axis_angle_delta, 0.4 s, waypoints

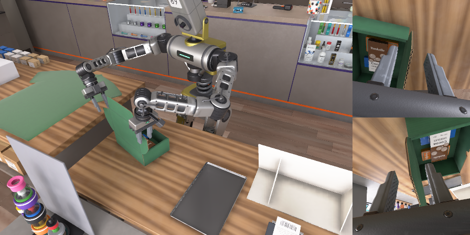R 528 -168 205, -1 54 -84, -100 1 2, 40. L 529 176 210, 0 -14 -99, 100 -1 0, 39. Base. Camera 965 883 892, -53 -61 -58, -73 68 -4

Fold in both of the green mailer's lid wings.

right position: 0.0 0.6 -0.8; rotation: 0.13 0.94 -0.32 0.2
left position: 0.0 0.0 -1.0; rotation: 0.35 0.56 0.75 0.6
base: 0.0 0.0 0.0
